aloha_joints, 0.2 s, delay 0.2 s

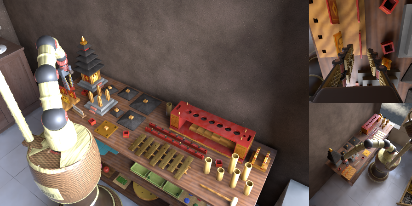R joints -35 39 26 70 0 45 -43, 595 397 145, 0 0 -100, 98 -21 0, 33. Torso joints 244. Base. Camera -657 -854 1422, 68 29 -67, 37 -93 -2
[-0.613, 0.677, 0.450, 1.220, -0.002, 0.791, -0.745, 0.25, 0.244, 0.000, 0.000, 0.000]

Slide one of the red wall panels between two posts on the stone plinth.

[-0.614, 0.685, 0.451, 1.215, -0.001, 0.788, -0.770, 0.25, 0.244, 0.000, 0.000, 0.000]
